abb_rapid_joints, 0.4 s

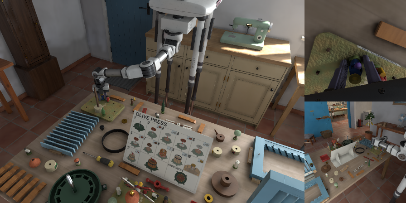R joints -3 89 105 88 91 75 56, 666 -358 33, 0 0 -100, -62 78 0, 33. Torso joints 686. Base. Camera 1531 464 972, -69 -33 -64, -44 90 2
MoveAbsJ [-3.2,88.7,104.8,88.1,91.0,75.0,56.4], vmax, fine, tool0;
g_MoveTo 33.0;
Set_torso [686.0];
Set_base [0.0,0.0,0.0];

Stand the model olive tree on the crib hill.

MoveAbsJ [-4.1,91.6,102.3,89.8,88.4,77.5,56.2], vmax, fine, tool0;
